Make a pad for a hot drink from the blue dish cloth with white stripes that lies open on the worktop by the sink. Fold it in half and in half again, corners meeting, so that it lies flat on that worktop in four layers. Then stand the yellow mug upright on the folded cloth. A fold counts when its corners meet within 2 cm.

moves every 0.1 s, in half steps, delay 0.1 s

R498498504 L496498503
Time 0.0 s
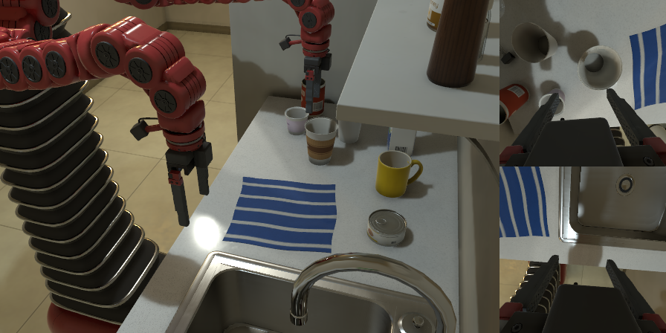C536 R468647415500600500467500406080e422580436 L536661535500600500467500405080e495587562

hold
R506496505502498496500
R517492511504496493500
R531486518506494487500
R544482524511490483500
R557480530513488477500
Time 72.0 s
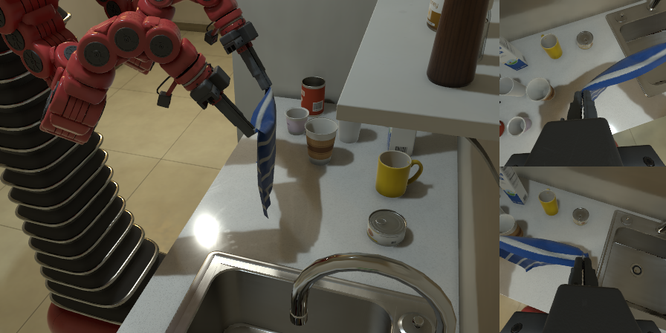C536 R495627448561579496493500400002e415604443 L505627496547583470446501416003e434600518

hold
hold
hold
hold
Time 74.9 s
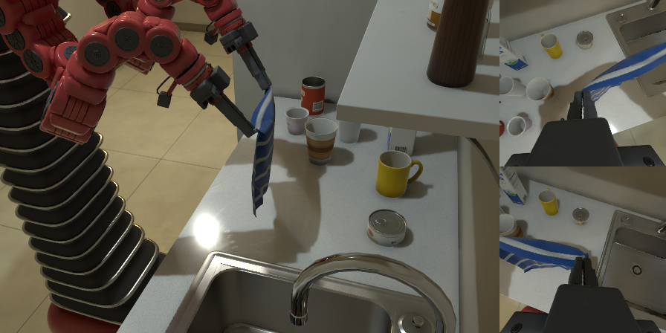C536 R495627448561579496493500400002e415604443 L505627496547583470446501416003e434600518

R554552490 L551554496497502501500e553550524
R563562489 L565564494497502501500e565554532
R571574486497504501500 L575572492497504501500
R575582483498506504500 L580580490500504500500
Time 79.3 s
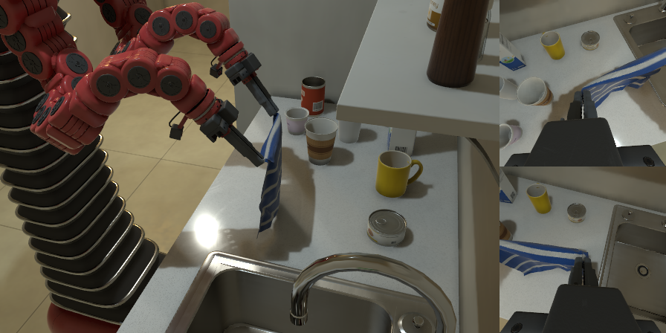C536 R502645445564577493488501401002e414615448 L511646495555577469449502414003e431617521

R614522476e637512562 L618522477499506506500
R616528476495500506500 L622524477
R612528479496504505500 L617524484498506504500
R604536482497504505500 L605532485498506504500
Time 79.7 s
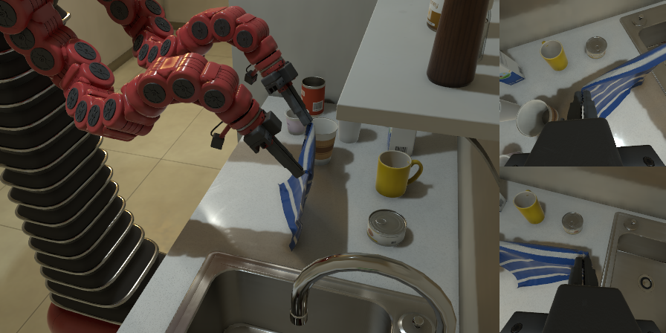C536 R522649441562578493487502401002e437618457 L532650490552580469446502416003e455618529

R587556485497504505500 L588558487502508505500
R571582490498502508500 L573580491503508508500
R554602493497502510500e575486528 L557598497503508508500e589488532
R537608498497502510500e560494509 L538606499502508510500e566500514
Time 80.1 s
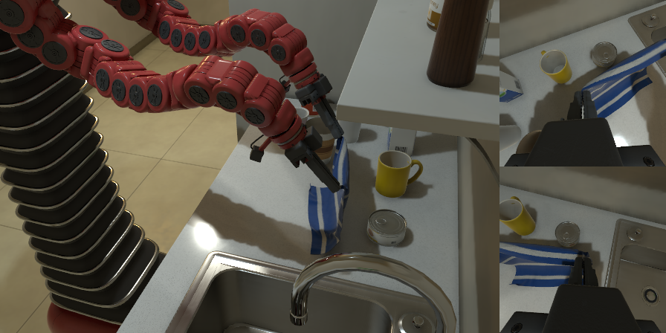C536 R539659437559581493485502401002e456613467 L549659487548582468442502418003e477614538

R494600504497502510500e518530504 L497594505503508508500e520536505
R448582510498502508500e471572506 L452580512504508506500
R414564516e428600501 L413564518502506505500
R398548517e405600485 L403546517501504503500
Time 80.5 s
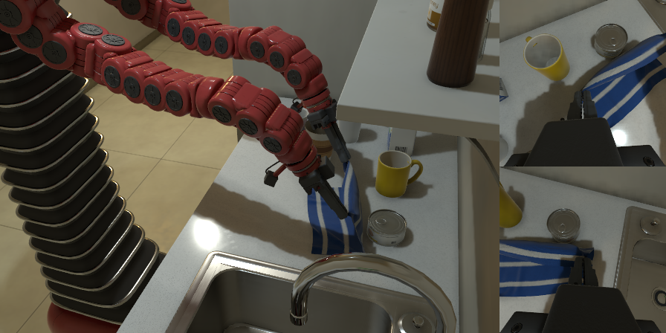C536 R542676438554584492484500401002e460617469 L551677488542585468438501421003e481619541

R404538515501500503500e409578476 L407536517
R420532514501498503500 L424530514
R449522513 L449522513
hold
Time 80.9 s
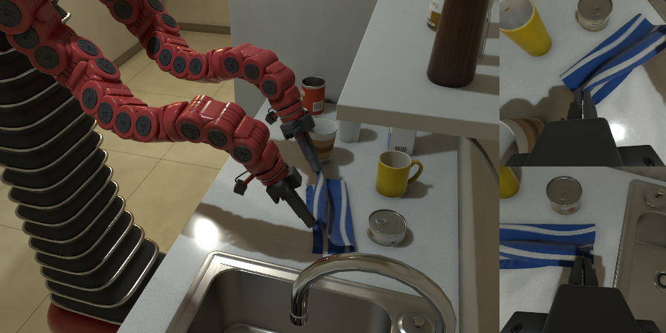C536 R525684440553584491484499401002e443633466 L534684490540586467437500423003e464634538

R489504504
hold
L499496502
R496496498
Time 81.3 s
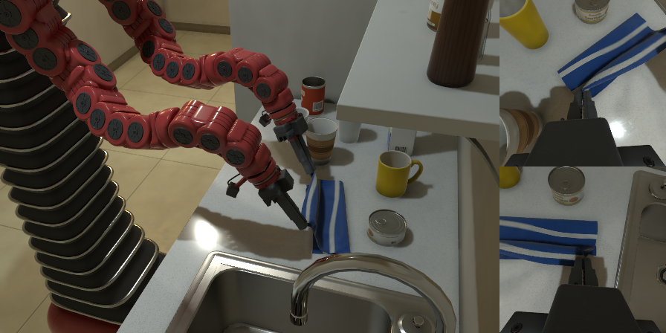C536 R522686442552585491484500401002e440635465 L532686491540586468437500422003e461636537

hold
hold
R485476504499500497500 L487476505499498497500
R470454507498500495500 L471454508496494494500
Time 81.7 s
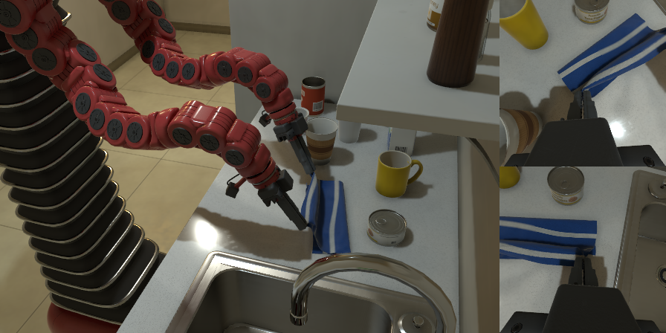C536 R522686441552585492484500401002e440635464 L532686491540586468437500423003e461636537

R448426510498500490500 L453428510495490493500
R436410513499498488500 L442412514494488490500
R426404515501496489500 L436404518494486490500
R426400515501496489500 L436400518493486488500
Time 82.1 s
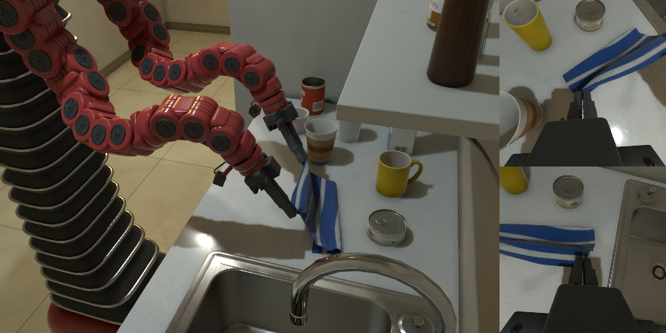C536 R515675443556582490484499401002e430635460 L525676492545583466440500420003e451635533

R423402516501498489500 L434402517494488490500
R423402516500498491500 L434402517495488491500e424454461
R420402514499498493500e432450456 L430402517497490492500e416432457
R421400515499498493500e458462468 L430402517497490492500e406416454
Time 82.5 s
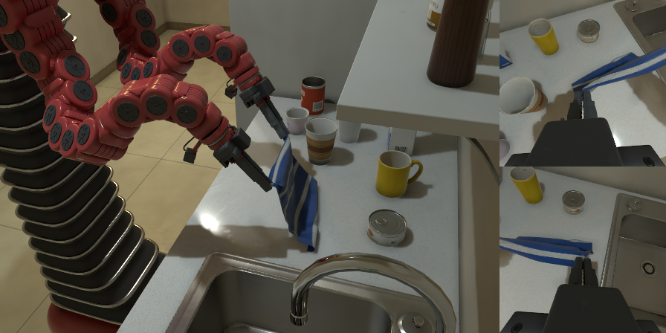C536 R502658446562578490485500401002e417630452 L514658495552578466446499416003e437630527

R419404516499498493500e415412450 L429404519499490493500e406410461
R421400517500498491500e435428464 L430404520499490493500e416420466
R416400517501498494500e451442463 L429402519499490493500e419424470
R421408517501498494500e482476478 L436412518496490494500e427434476
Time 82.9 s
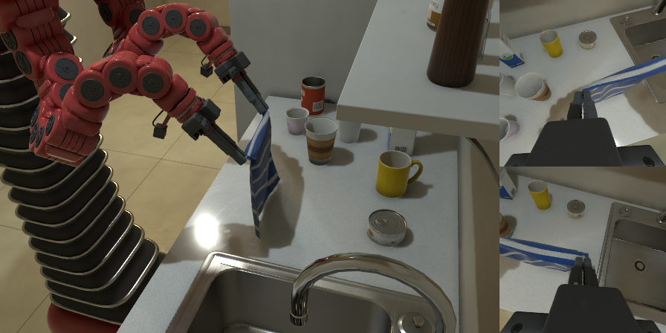C536 R489642448566574490486499401002e405620445 L502642497557575466450500414003e420615520

R458456509e502492492 L471456510e465468490
R500508500499500502500 L509508504503498499500
R538550494499500506500e470464501 L547548499504502502500e550538511
R561562490499502506500 L570560494505506504500
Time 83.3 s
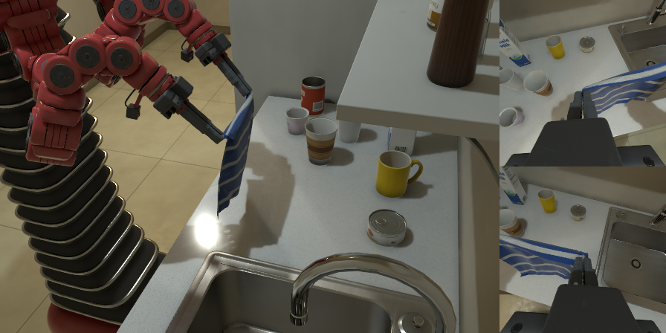C536 R480633450568573492487501401002e403617442 L494633499560573468453500412003e412609517

R579558483499502506500 L583558489504506506500
R589552481499502506500e531500519 L589548486504508506500e611540527
R592540480497504505500 L596540485502508505500
R595534478497504505500 L601536485502508505500
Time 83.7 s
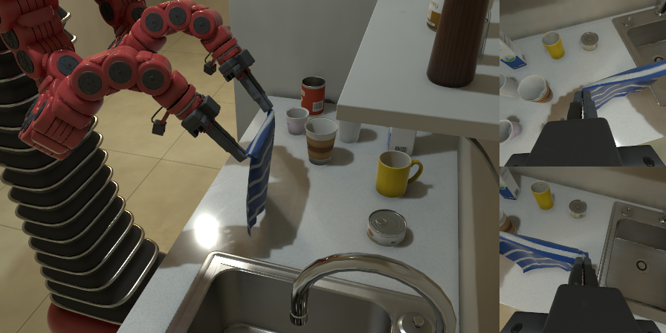C536 R493643448565576493488501401002e406615445 L508643496556576468450501414003e427615520

R599530479497504505500e614528544 L601532485502506505500e625520541
R596530480497504505500e619524549 L598530486502506505500
R594538481497504505500 L593536487502506505500
R594548481497502505500 L588546489
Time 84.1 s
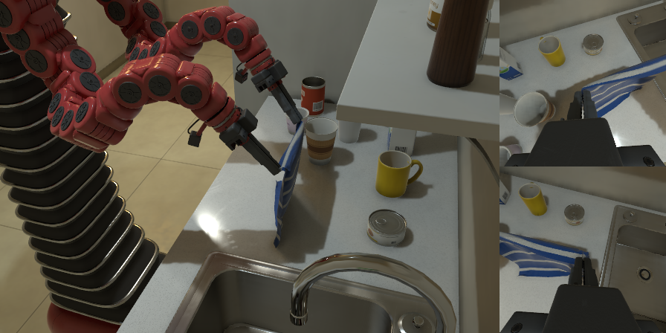C536 R510649444562578493486502401002e424619451 L525650492552579468446501416003e448619526

R591562482496502507500 L580558490501506503500
R587564482 L576564490501506503500
R584564483497504505500 L574568489502506505500
R580570486497504505500 L571568492502506505500e604482546
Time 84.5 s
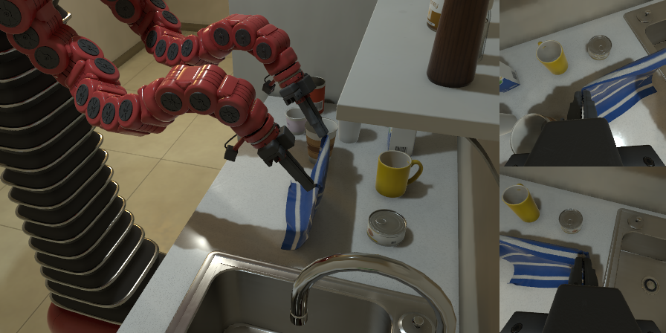C536 R527659440559580493486502401002e442621461 L540659489549581467443501418003e465620535

R571566490496502507500e595476537 L563564498502506505500e593482532
R563560495497502505500e582474518 L554560499502506505500e576478517
R539552497497502505500e560476505 L531554500502504505500e555484507
R492552503499502506500e513514506 L482556509504504506500e506524501
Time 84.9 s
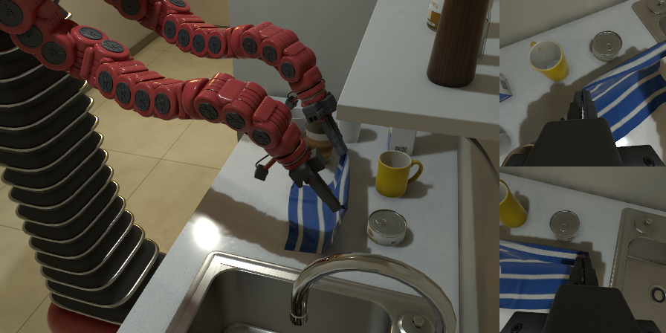C536 R540671437556582492484501401002e458617468 L552671487545583467440501420003e481617540

R444554510499502506500e464560505 L437556516504506506500e453566500
R406554519499500506500e420592495 L400556523e412594493
R398540517 L393546519
R408530515 L407534517
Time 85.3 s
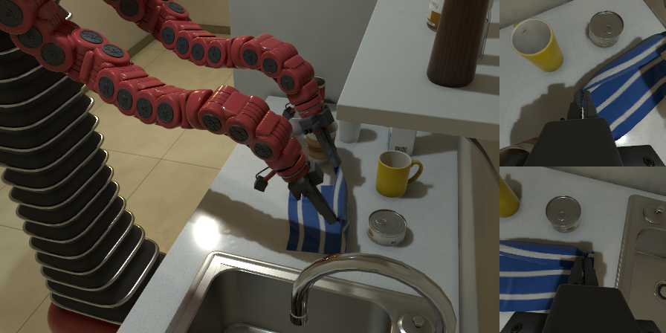C536 R535681439553584491483500401002e454625468 L545681489541585467437500422003e475626540

R433524514 L432526516
R463516511 L465514512
hold
L499498506502500501500
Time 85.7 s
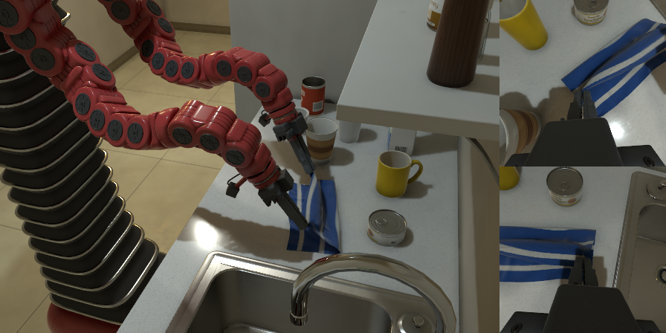C536 R522686441552585492484500401002e440636464 L531686491540585467437500422003e460636537

R499496502
hold
hold
hold
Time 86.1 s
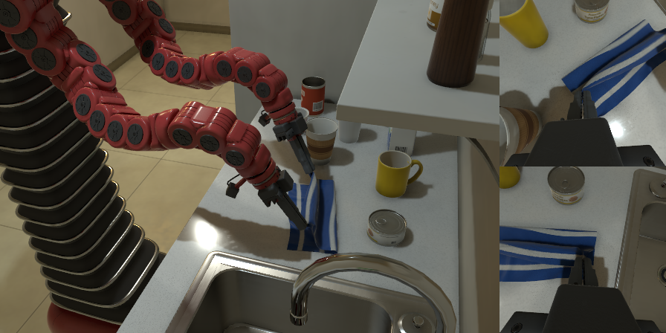C536 R522686442552585492484500401002e439636464 L531686491540586468437500422003e460636537

L499498502
R497498501 L496500503
R491506500498496499500 L480508504500498500500
R484514501498494499500 L462516504
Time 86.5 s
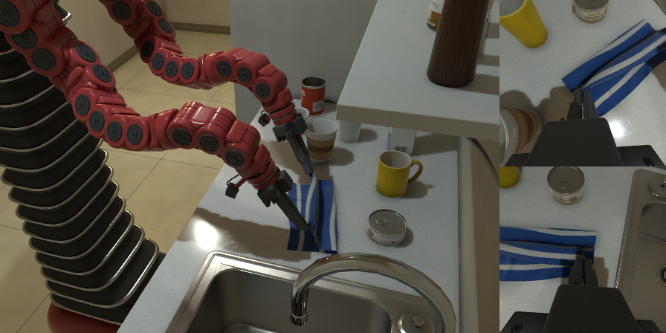C536 R522686441552585492484500401002e439636464 L531686491540586468437500422003e460636537

R478522500498490499500 L447524503500496500500
R478524500500490500500 L442528505500494500500
R478526500 L454526504
R478528500500496500510 L462528504500498500510
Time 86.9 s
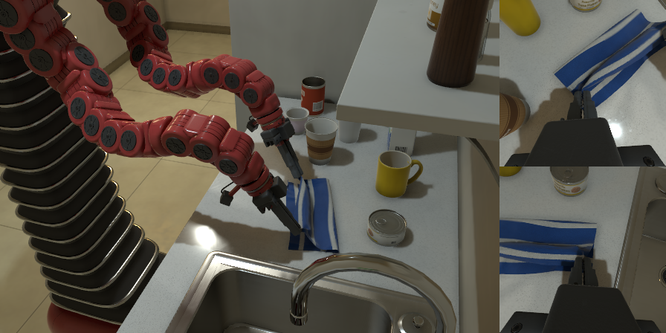C536 R519690441553585494490500401002e436639463 L523690492541586468439500421003e452640535

R479528501499498502505 L473526505500500500505
R480526499499500502511 L480522508500500500508
R486516493 L486516515
R491508482500500500516 L489510522500500500515
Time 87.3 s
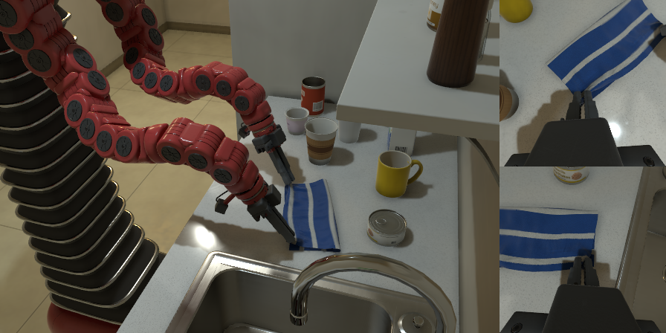C536 R515695441552585495491500400008e433642462 L518695493541586468439500421012e446644535

R494502475 L491504527
R496498471500500500504 L492500530500500500505
R498492472 L493490532
R501484476498500499503 L494474530
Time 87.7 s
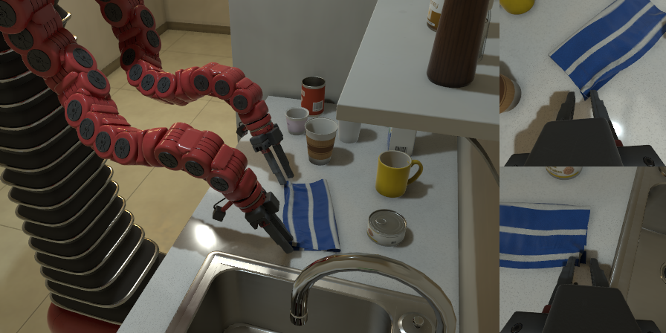C536 R514696436552585495491500400024e433642461 L517696497541586468439499421025e443646536

R506476487 L496446522
R513470502498500499503 L499420511501500498505
R521468512 L512394508499498497500
R525472517 L530382508498496495500
